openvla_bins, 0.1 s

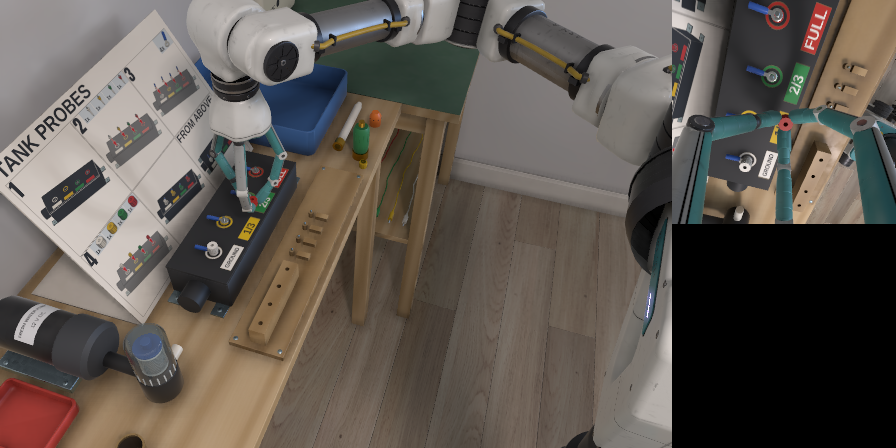R -131 -37 907, -1 67 74, 86 38 -33, 9, tips 0 -9 199, 10 6 199, -9 6 198. Base. Camera 741, 1 -68 -73

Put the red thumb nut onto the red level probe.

127 116 138 128 111 109 0 128 128 128 128 128 128 128 128 128 128 128 128
